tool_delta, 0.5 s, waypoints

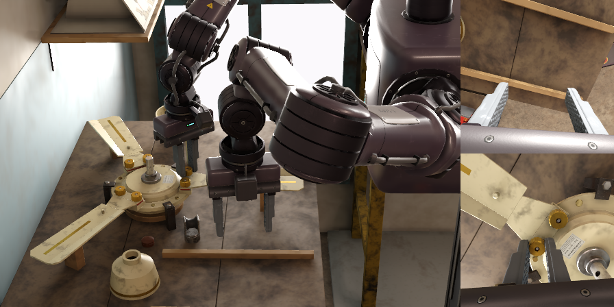R -111 783 1291, 0 100 0, -81 0 -59, 18. L 0 718 1000, 0 100 1, 99 0 12, 67. Base. Camera 861, -2 50 86, 100 3 0

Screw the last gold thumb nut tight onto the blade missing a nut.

R500499499500500518492 L500500500500500500500 B500500500
